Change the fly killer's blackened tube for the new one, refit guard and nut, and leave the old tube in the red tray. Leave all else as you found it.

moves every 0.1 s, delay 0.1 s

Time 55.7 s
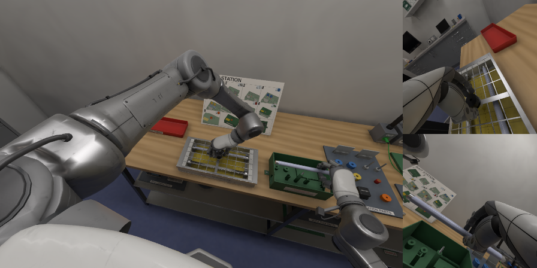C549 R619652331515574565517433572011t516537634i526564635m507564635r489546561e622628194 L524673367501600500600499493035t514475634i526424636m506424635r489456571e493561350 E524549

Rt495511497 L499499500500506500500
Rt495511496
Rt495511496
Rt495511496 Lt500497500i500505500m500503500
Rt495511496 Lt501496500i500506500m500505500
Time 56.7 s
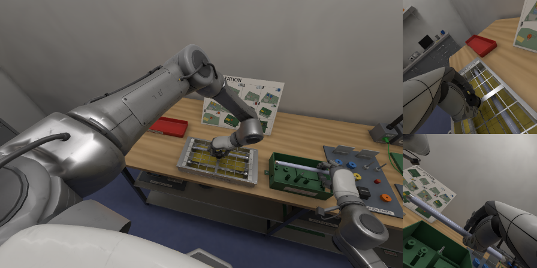C549 R619652331515574565517433572011t516537634i526564635m507564635r489546561e622628194 L524673367500600500597500474027t515472634i526429636m506430636r489456571e493560350 E524549

Rt495511496 Lt501486497i499508499m500504498r500500497
Rt495511496 Lt501487497
Rt495511496 Lt501487497i499509498m500506498r500500497
Rt495511497 L499499499500488500500t501488497r500500497
Rt495511497 L499499499500466500500t501488497r500500497
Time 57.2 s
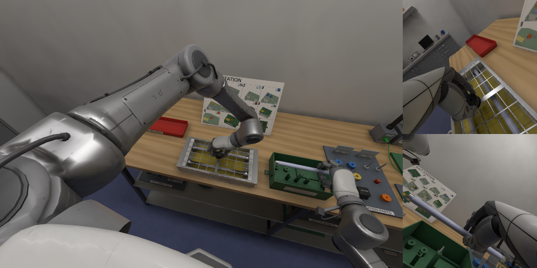C549 R619652331515574565517433572011t516537634i526564635m507564635r489546561e622628194 L524673367500600500597500474025t515471634i526430636m507430635r489456568e493560350 E524549

Rt495511497 L499499500500451500500t501487497m500506498r500500497
Rt495511496 L499499500500447500500t501485496i498510497m500507497r500499497
Rt495511496 L499499499500446500500t501483496i498511497m500508497r500499497
Rt495511496 L499499499500446500500t502483495r500499497
Rt495511496 L498499500500447499500t502483495r500499497
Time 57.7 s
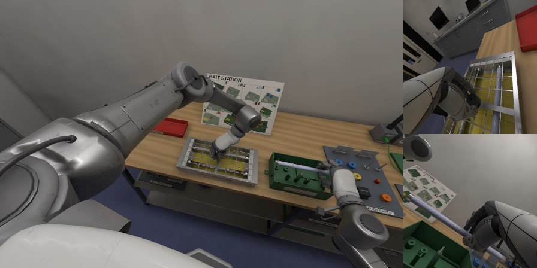C549 R619652331515574565517433572011t516537634i526564635m507564635r489546561e622628194 L524672366499600500584500554024t515470634i526430636m507430635r489455564e487572351 E524549

Rt495511496 L498499500500447499500t502483495e468512507
Rt495511497 L498499499500447500500t502483495r500499498
Rt495511497 L498499499500446500500t502483495r500499499
Rt495511497 L498498499500446499500t502482495
Rt495511496 L498499499501446499500t502482495
